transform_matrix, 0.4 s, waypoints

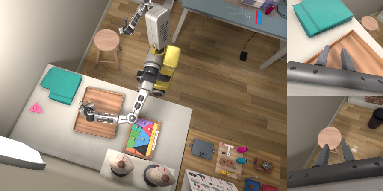R 400 -309 115, 40 -57 -72, -82 -58 1, 33. L 482 456 104, 53 -53 -66, -71 -71 0, 33. Base. Camera 69 839 1648, -1 -35 -94, -96 -25 10
right matrix: 0.419 -0.816 0.399 0.400 -0.583 -0.578 -0.571 -0.309 0.696 0.007 -0.718 0.115; gripper: 0.033
left matrix: 0.464 -0.709 0.531 0.482 -0.468 -0.705 -0.533 0.456 0.752 -0.001 -0.659 0.104; gripper: 0.033
base: 0.000 0.000 0.000

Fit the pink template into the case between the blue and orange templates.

right matrix: 0.419 -0.818 0.394 0.400 -0.584 -0.575 -0.574 -0.308 0.696 0.010 -0.718 0.115
left matrix: 0.463 -0.708 0.533 0.481 -0.467 -0.706 -0.533 0.458 0.753 -0.002 -0.658 0.104
base: 0.000 0.000 -0.107
